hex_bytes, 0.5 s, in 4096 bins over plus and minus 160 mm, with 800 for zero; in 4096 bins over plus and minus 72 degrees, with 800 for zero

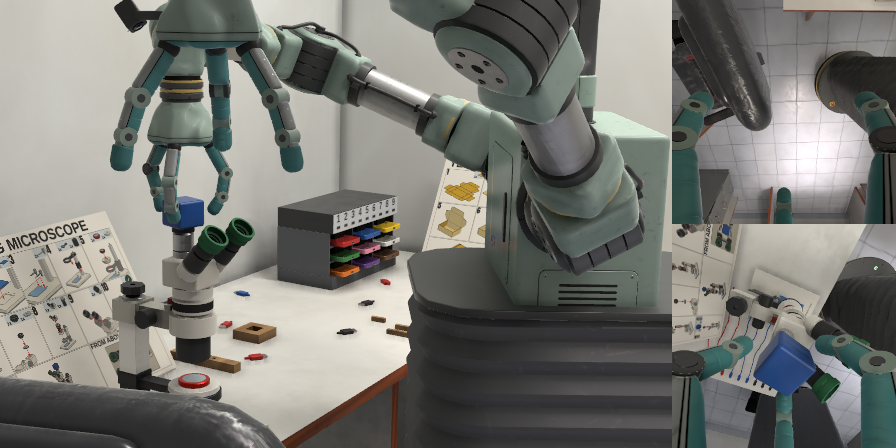R -210 290 1468, 0 100 1, 79 1 -61, 71, tips 0 -43 147, 38 22 147, -38 22 147. L -106 132 929, 1 100 0, 0 0 100, 142, tips 0 82 147, 71 -41 147, -71 -41 147. Base. Camera 638, 0 21 98, 100 -2 0

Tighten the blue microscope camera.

7FD7FE7FA8098061C5815800800800800800800800800800800800800800800800000800800800800800800800800800800800800
